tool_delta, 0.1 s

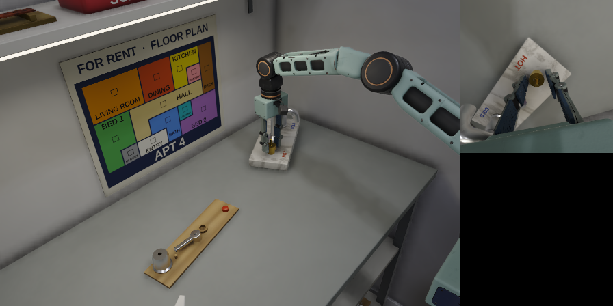R 100 686 1030, 1 100 -1, -80 1 -60, 43. Base. Camera 757, -4 57 82, 100 6 0

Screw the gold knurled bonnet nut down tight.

R500500500500500500485 B500500500
